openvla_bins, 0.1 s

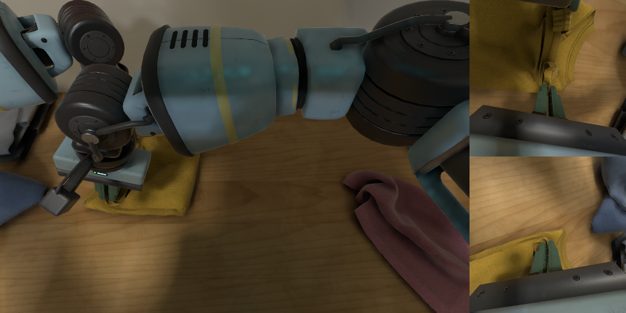R -225 65 395, -39 57 73, -92 -25 -30, 5. L -228 -44 477, -12 61 78, -99 -8 -9, 5. Base. Head 0 52. Camera 396, 0 -62 -79

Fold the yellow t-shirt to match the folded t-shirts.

127 130 130 128 128 128 16 127 130 130 128 128 128 17 128 128 128 128 128
